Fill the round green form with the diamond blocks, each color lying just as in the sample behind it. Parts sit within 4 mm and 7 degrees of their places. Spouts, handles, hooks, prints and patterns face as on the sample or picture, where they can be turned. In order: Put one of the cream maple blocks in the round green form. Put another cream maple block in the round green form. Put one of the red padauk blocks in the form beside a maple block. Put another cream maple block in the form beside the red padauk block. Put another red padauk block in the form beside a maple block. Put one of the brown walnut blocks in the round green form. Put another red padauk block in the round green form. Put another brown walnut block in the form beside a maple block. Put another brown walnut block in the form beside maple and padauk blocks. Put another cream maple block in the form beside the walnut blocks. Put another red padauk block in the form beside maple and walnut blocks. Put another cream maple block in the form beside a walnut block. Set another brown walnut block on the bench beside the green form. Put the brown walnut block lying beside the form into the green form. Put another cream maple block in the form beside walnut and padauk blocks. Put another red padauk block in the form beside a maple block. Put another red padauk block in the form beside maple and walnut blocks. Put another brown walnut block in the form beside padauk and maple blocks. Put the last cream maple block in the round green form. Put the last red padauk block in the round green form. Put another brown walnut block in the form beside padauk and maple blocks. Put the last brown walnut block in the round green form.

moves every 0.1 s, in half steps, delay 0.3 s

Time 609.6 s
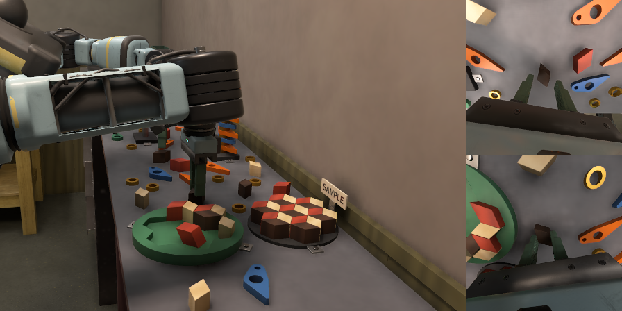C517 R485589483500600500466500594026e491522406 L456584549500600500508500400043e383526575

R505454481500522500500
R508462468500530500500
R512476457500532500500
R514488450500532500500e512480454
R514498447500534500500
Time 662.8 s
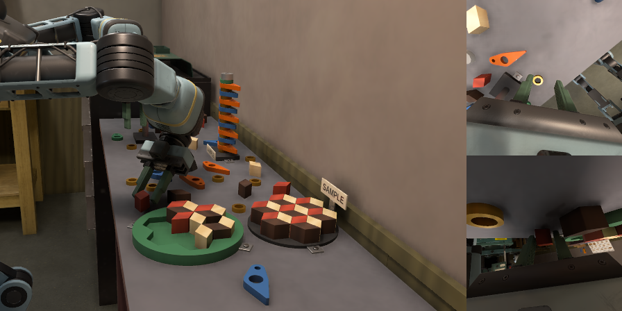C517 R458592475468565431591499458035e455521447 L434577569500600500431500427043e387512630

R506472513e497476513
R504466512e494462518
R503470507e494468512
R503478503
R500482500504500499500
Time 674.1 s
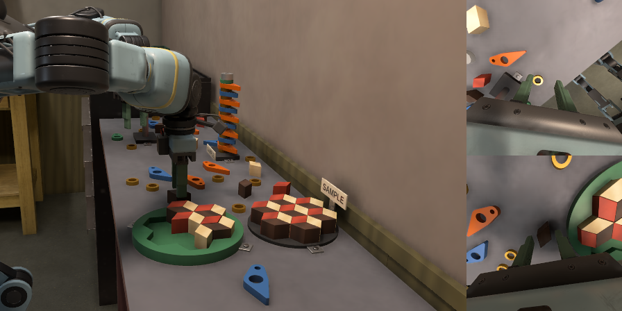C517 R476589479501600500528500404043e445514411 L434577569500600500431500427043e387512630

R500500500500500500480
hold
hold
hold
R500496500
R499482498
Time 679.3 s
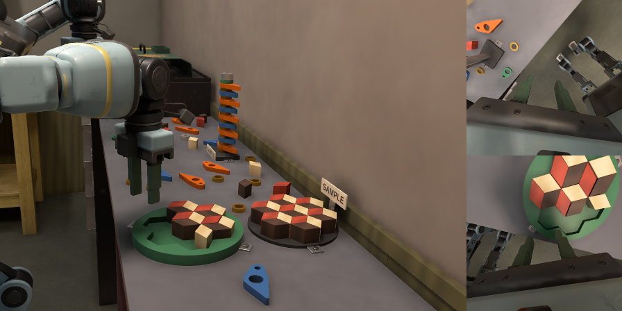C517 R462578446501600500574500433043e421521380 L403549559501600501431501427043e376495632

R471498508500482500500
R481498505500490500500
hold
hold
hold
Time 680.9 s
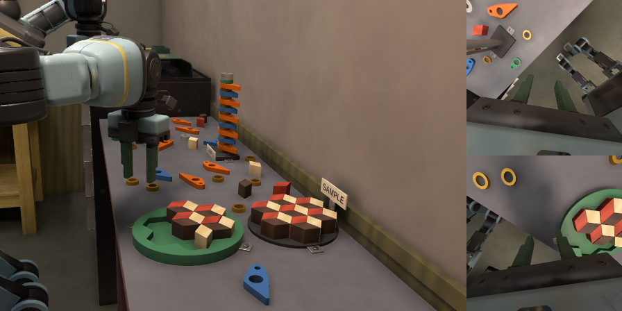C517 R458578470501600501592499461043e430522397 L402549576500600501436501423043e370495647

B521537534
B522538534
B522538534
B522538534
B521537533
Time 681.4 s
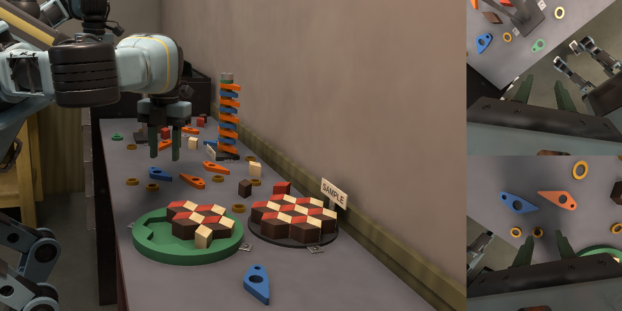C517 R465578506501600501596499472043e446522430 L397549605500600501446501416043e357495671

B521535532
B520533530
B518530527
B516527524
B514523522
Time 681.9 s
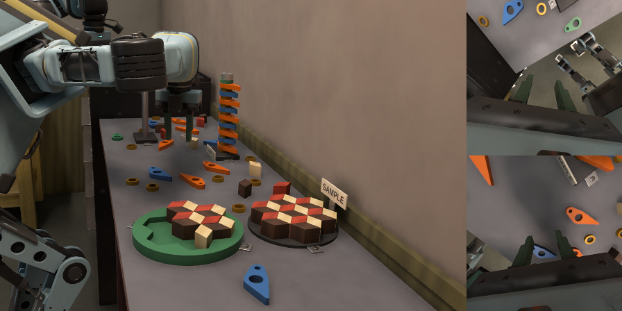C517 R468578546501600501599499485043e459522468 L388549635500600500457501410043e340495695

B512520518
B509516514
B507511510
B504507507
hold
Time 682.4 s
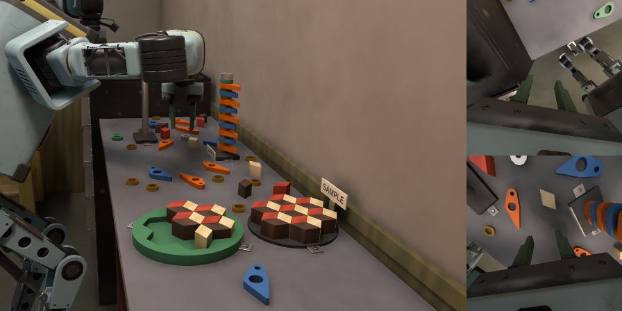C517 R468578572501600501600499493043e465522496 L380549654500600500465500406043e326495711

hold
hold
hold
hold
hold
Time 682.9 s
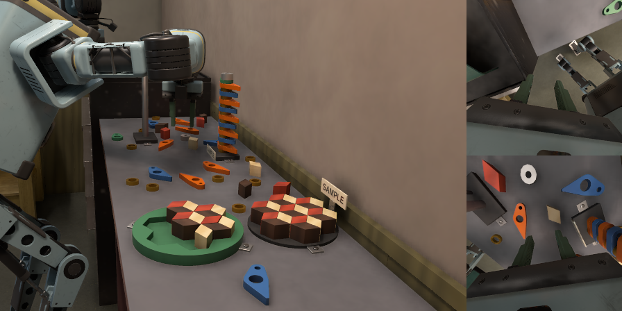C517 R467578580501600501600499496043e466522502 L377549660500600500467500405043e322495715

hold
R501502502
R512506508500502500500
R522512518500504500500
R530516525500504500500
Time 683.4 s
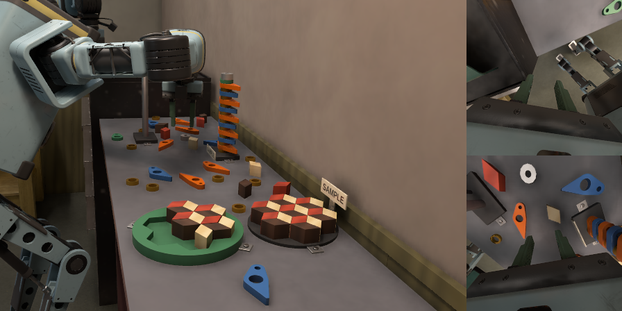C517 R467578580501600501600499496043e466522502 L377549660500600501467501406043e323495715

R531518529500504500500
R523522522500504500500
R512522511500504500500
R505514503
hold
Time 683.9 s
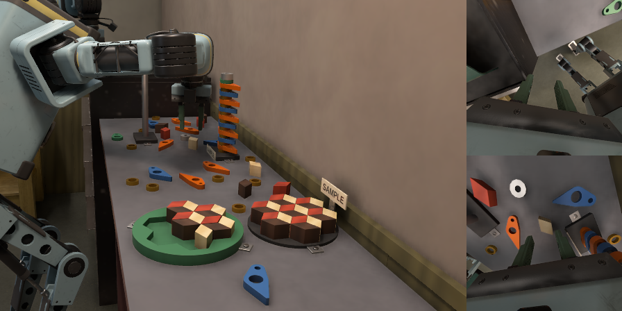C517 R474581586501600501600500492043e469521508 L377549660500600501467501405043e323495715

R500500500
hold
R500502500
R500510500500502500500
R500518500500504500500
R500522500500504500500
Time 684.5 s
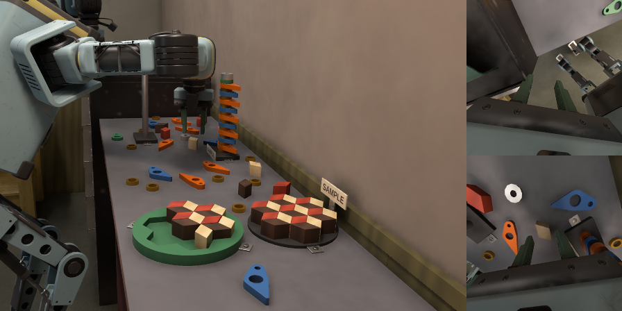C517 R475584586501600501600499491043e470521509 L377549660500600501467501406043e323495715

R500520500
R500514500
R500508500
hold
hold
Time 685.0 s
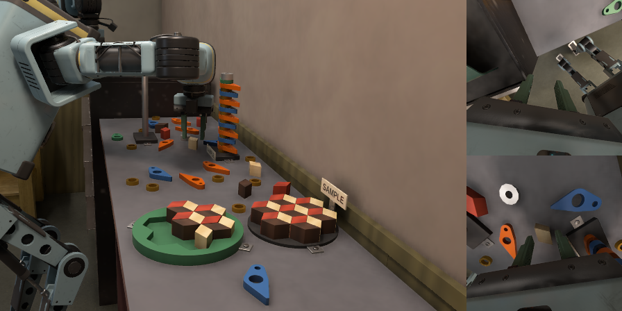C517 R475589586501600501599499489043e470522510 L377549660500600501467501405043e323495715

R500500500500500500480
hold
hold
hold
R500496500
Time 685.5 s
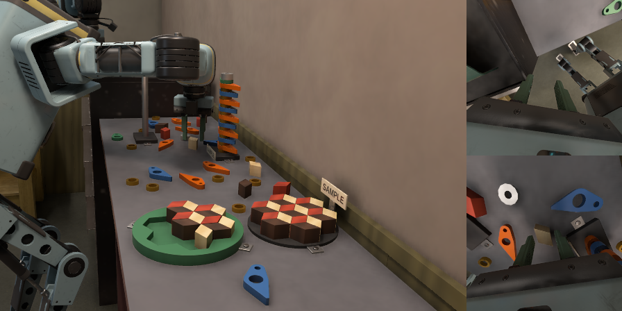C517 R475589586501600501599499489033e470523510 L377549660500600501467501405043e322495715

R500480500500500500496
R499462496
R495444478e485486471
R492434455500502500500
R485450424
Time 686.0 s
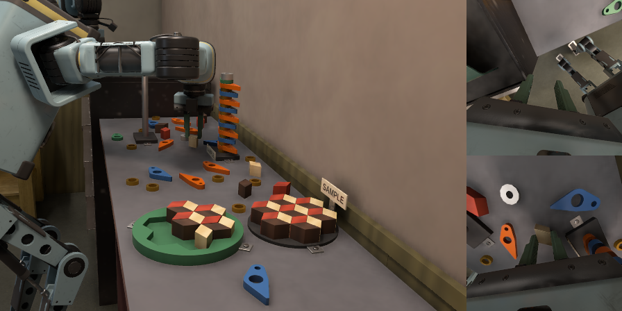C517 R475586586501600501599499489026e470522510 L377549660500600501467501405043e322495715

R483476403
R487492392500502500500
R493498390
R498502389498502501500
R500504389e410546434
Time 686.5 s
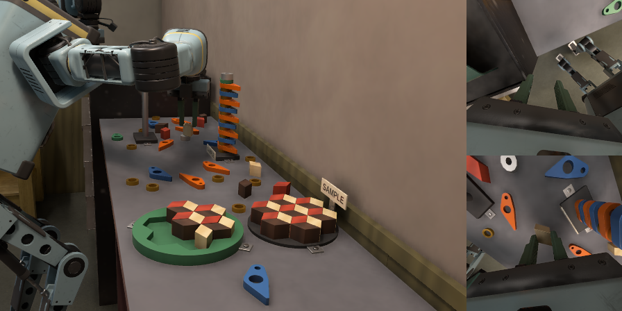C517 R472575568501600502599499488026e461526494 L377549660500600500467500406043e322495715

R504502387498504501500e405524440
R505502385e401504444
R505502388e401486451
R505502391499502498500e406470460 Le499498498
R506500390e408460469
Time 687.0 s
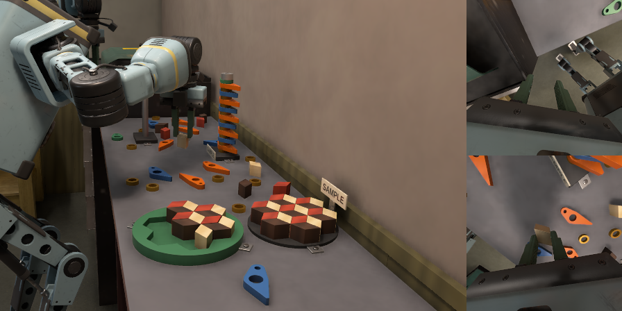C517 R471575538500600502599500485026e436539473 L377549660500600500467500405043e322495715

R506500390
R506500390500502500500
R506502390498504501500
R506502390e454504494
R506500390499502498500e461508496
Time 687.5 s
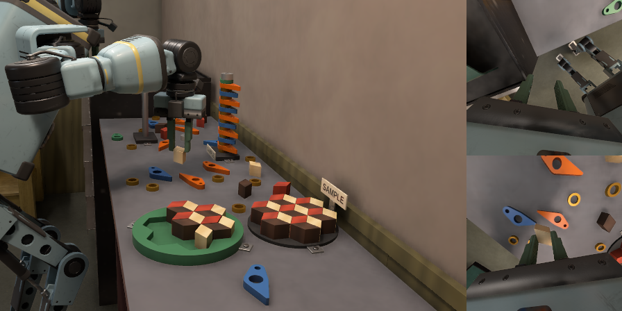C517 R473575507501600502599500484026e411533464 L377549660500600501467501406043e322495714

R506502390e470506498
R503502389498502501500e482500499
R503502389498502501500e487496500
R505500391499502498500e494494499
R505502401499502498500e500496500
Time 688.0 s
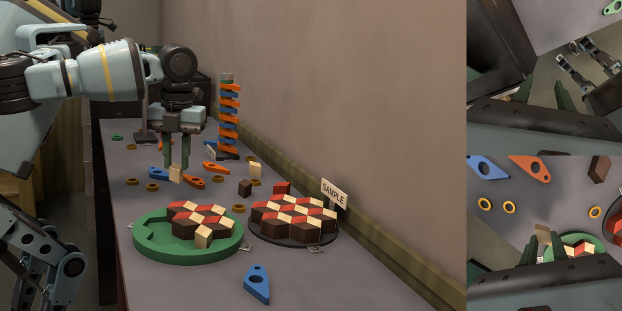C517 R474576477501600502598500481026e399533462 L377549660500600500467500405043e322495715

R505506414e510494500
R504510438498502501500e508500501
R503512462
R502508483
hold
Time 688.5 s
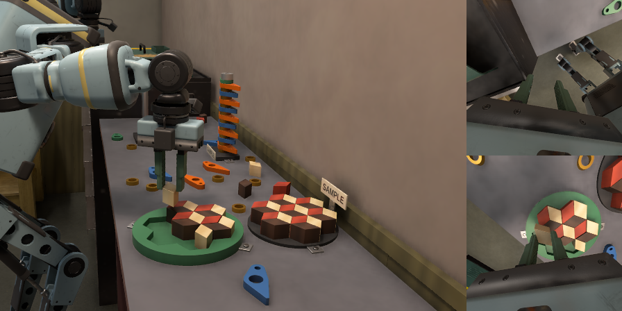C517 R474577452501600502598500480026e398532462 L377549660500600501467501406043e322495715

hold
R497506500499502498500
R492514496497504500500
R493522498500504500500
R497526500
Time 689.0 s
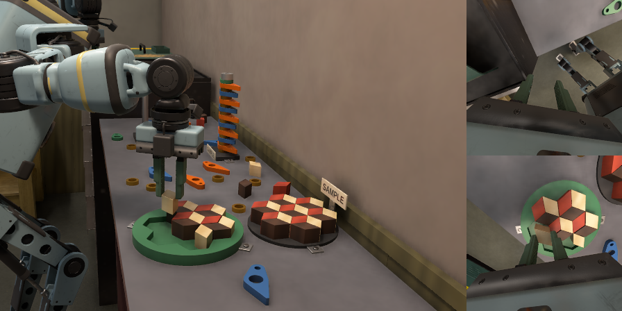C517 R475578446501600501598500479026e400532462 L377549660500600501467501405043e322495715

R501528502500500500500
R503526503
R505518503
R505510503
hold
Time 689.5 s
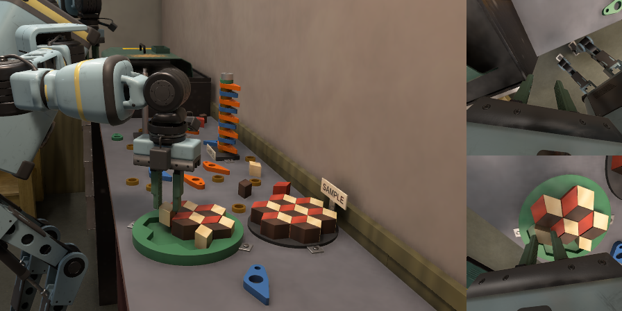C517 R474585446501600500597499477026e398534462 L377549660500600501467501406043e322495714

hold
hold
R500500500500500500510
hold
R501492504e500502500
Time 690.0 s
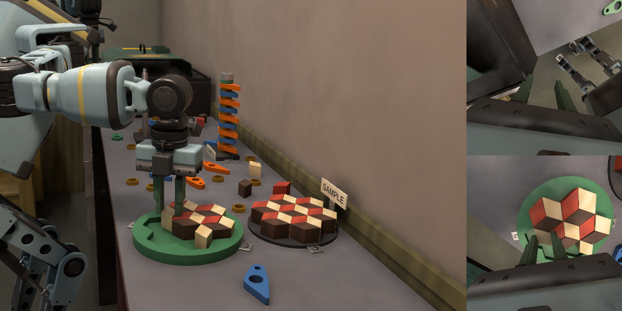C517 R474587447501600500597499477026e398535462 L377549660500600501467501406043e322495714

R500476510
R501468533
R502472566500498500493e497496500
R504480591500496500507e503504500
R505488604500496500500e506504501
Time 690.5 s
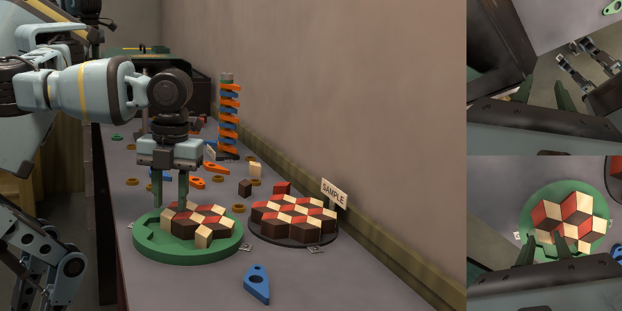C517 R475584448501600500597499477036e398534462 L377549660500600501467501405043e322494714

R504494610500496500500e511500501
R500496611501496502500e516502500
R498494609503494500500e521502501
R498494609e534500504
R495496612501496502500e539500504
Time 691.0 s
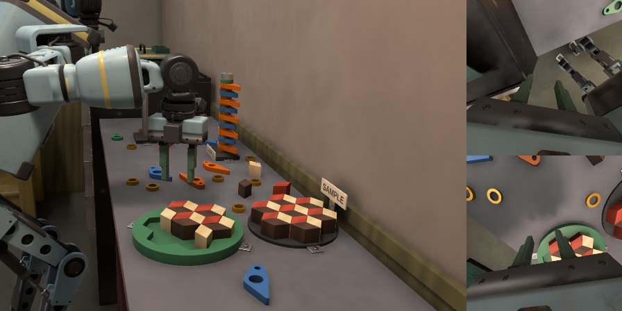C517 R476580475501600500598499480043e399534462 L377549660500600501467501406043e322495714

R495492612501494502500e549496507
R494492610500494500500e556498509
R493492609502496499500e558496512
R493492609503496500500e568494517
R490492608501496502500e580496526
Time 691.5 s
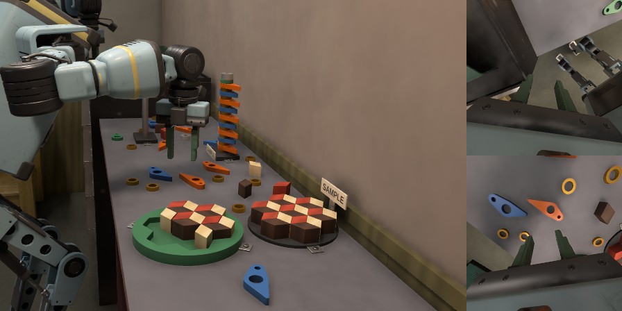C517 R475577505500600500599500485043e409534463 L377549660500600501467501406043e322495714

R491490610500494500500
R488492610500494500500
R488492610503496500500
R488492610503496500500
R487490608500496500500
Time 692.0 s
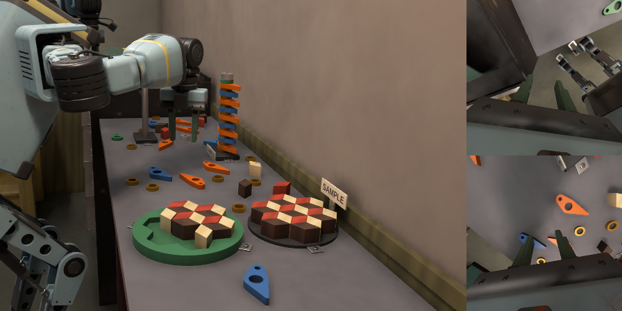C517 R472575535501600500599499490043e429532469 L377549660500600501467501405043e322495714

R487490608500494500500
R486490609
R486490609501496502500
R487490608501494502500e570488603
R490492608502494499500e560482609
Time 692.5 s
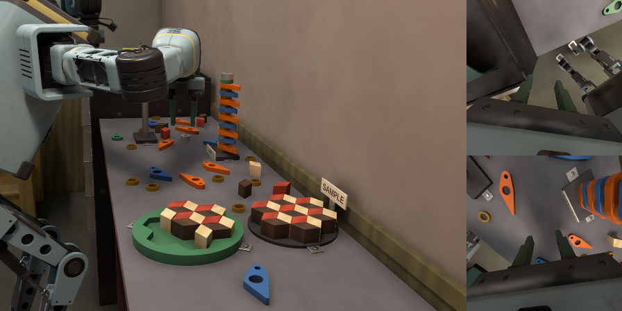C517 R469572565501600500600500494043e455529487 L377549660500600501467501406043e322495714

R490492608502496499500
R490492608500496500500
R491492610500496500500
R493494609502494499500
R495496609e511488606
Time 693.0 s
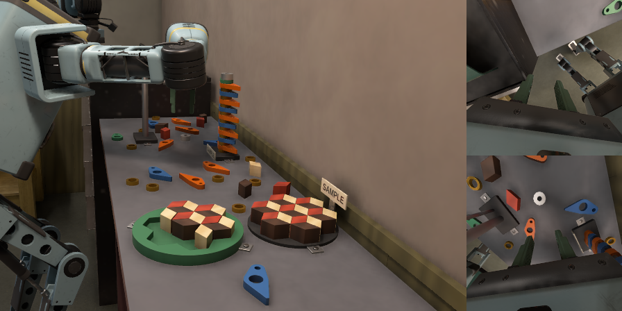C517 R465570595500600500600500498043e473527516 L377549660500600501467501406043e322495714

R498498609502496499500
R503500608502494499500
R510506608500494500500
R522512603500496500500
R538526595502496499500
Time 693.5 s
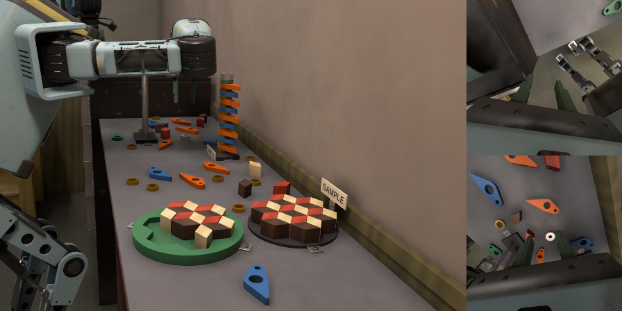C517 R464568626501600500600499503043e478524547 L377549660500600501467501405043e322494714

R547540580502494499500
R545554562502494499500
R531556539502496499500
R517546517502496499500
R508528504
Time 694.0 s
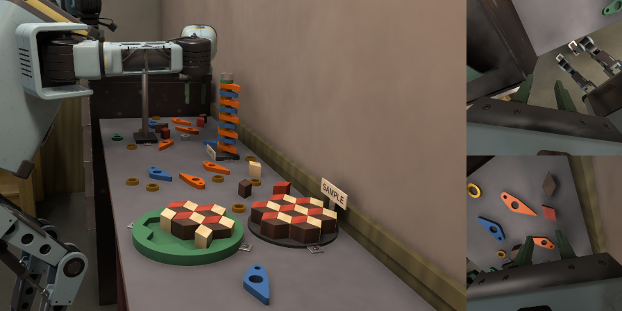C517 R472575651500600500600500508043e474526572 L377549660500600501467501405043e322494715

R506512501
hold
R500500500
hold
R500506500
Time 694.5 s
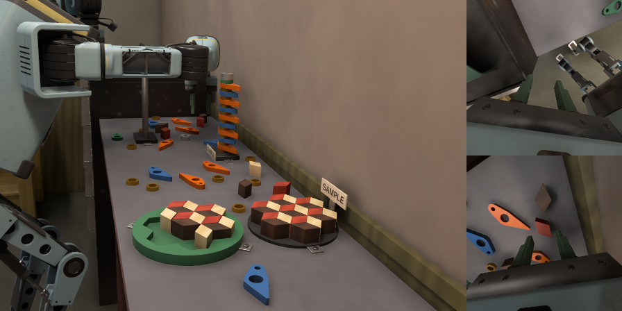C517 R475583655501600501600499510043e472531577 L377549660500600501467501406043e322494714

R501518504
R501526504
R500528503
R500522500
R500512500
hold
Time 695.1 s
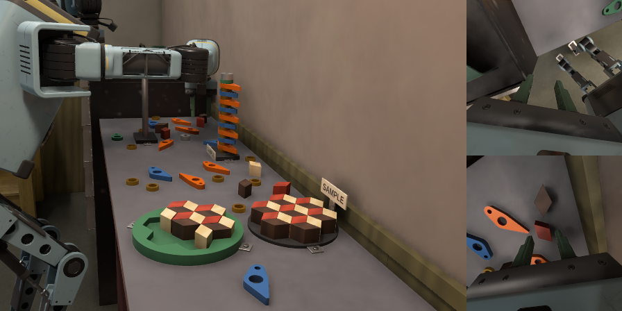C517 R475587656501600501600499510043e472533578 L377549660500600501467501405043e322494715

hold
R500500500500500500480
hold
hold
hold
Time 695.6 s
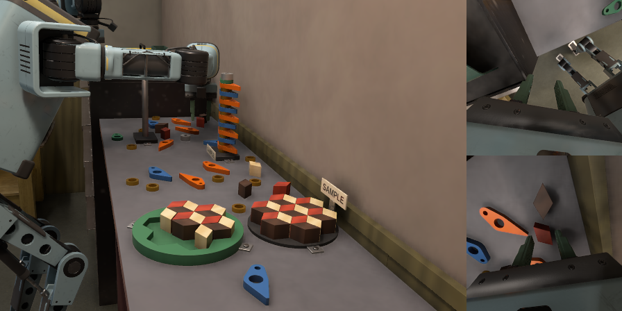C517 R475590656501600501600499510043e472534578 L377549660500600501467501405043e322494715

R500498500
R500482500500500500496
R500460497
R497436484500506500500e507462484
R492422465498512501500
R488426438498516501500
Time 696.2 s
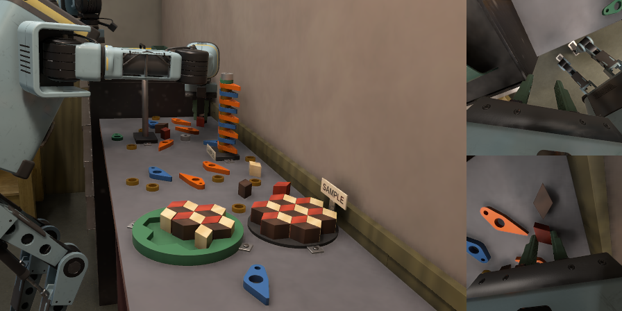C517 R475588656501600501600499510026e472534578 L377549660500600501467501405043e322494715

R486440416501518502500
R483454403501520502500
R483464396498520501500
R484472394498520501500
R487478392498520501500
